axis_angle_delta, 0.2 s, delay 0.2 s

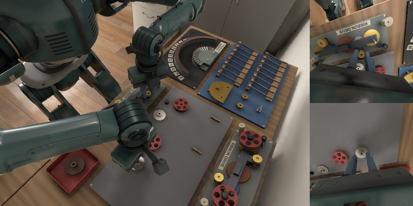R 473 -164 41, -1 0 -100, 0 -100 0, 28. L 365 40 39, 0 1 -100, 50 87 1, 20. Base. Camera 604 -290 550, -31 49 -81, 82 57 2

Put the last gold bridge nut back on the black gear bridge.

right position: 0.0 0.0 0.1
left position: -0.1 0.0 0.0; rotation: 0.00 0.01 -1.00 37.1; gripper: 3.0
base: 0.0 0.0 0.0
